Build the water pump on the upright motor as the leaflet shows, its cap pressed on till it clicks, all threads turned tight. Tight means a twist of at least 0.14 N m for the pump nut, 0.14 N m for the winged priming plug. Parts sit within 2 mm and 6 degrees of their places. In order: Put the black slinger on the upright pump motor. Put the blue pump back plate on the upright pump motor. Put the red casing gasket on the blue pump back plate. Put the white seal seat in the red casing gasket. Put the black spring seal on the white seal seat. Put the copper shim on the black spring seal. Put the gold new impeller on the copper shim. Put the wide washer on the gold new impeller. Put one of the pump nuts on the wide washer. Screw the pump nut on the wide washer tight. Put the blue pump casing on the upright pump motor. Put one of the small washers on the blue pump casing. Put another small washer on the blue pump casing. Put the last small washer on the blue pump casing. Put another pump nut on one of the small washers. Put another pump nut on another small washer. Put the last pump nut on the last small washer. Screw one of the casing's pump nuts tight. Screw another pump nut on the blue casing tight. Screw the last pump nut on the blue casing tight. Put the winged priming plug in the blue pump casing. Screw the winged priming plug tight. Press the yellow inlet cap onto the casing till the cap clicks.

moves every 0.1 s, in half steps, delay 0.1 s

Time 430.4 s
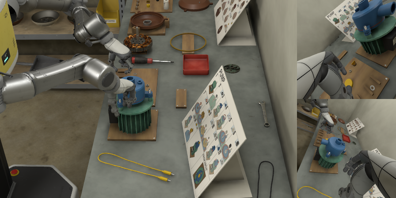C536 R464754576500600501562500579044t514521634i525580635m506581635r489543571e378683508 L455790688500600500406500533018t516475622i518427624m507453580r489457571e397753779

R489516424498532498500 L472552476502476500500t500497500
R493510452498520500500 L474550476502478500500t501495500
R498504478498510500500 L478544480500482500500t500496499i500504499m500500499
R498500494 L484534486500486500500t500499500i500501500m499500500
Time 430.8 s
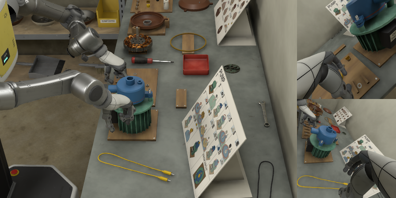C536 R463757564500600500574500567044t514521634i525580635m506581635r489543571e370683505 L449801683499600500401500517011t516469622i518431623m507453580r489457571e395765771

L490518492500492498500t500499500
Lm500500501
Li500499500
hold
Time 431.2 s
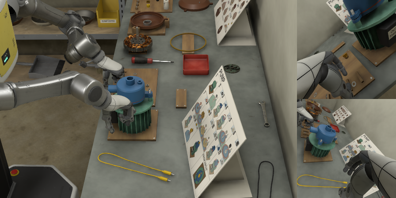C536 R463757564501600500574500567044t514521634i525580635m506581635r489543571e370683505 L449803682500600500401500514011t516469622i518430623m507453581r489457571e394768769

hold
hold
R500498502 L498498502
R500498504 L498498504
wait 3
